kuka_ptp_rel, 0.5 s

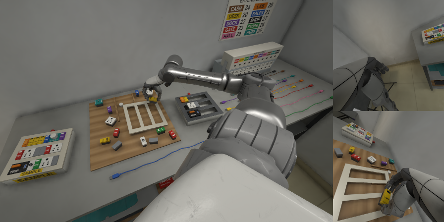R joints -1 73 -4 114 72 -55 1, 533 -500 117, 0 0 -100, 92 39 0, 40, tips 14 21 134, 26 77 136, 7 78 135, -11 47 60. L joints 36 137 -60 133 103 -19 18, 406 561 310, 0 0 -100, -100 0 0, 104, tips 9 10 133, 25 -112 135, 6 -113 135, -11 -113 131. Torso joints 783. Base. Head -52 46. Camera 102 -64 642, 42 -55 -72, -79 -61 0

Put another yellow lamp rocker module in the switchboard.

R: PTP_REL {A1 -18.27, A2 -0.97, A3 15.09, A4 -0.08, A5 -7.28, A6 2.20, A7 11.68}
R: GRIP(25.5)
R: SET_thumb({thumb_x 1.0, thumb_y 0.0, thumb_z 0.0})
L: PTP_REL {A1 -0.20, A2 -0.11, A3 0.06, A4 -0.03, A5 -0.29, A6 0.10, A7 0.25}
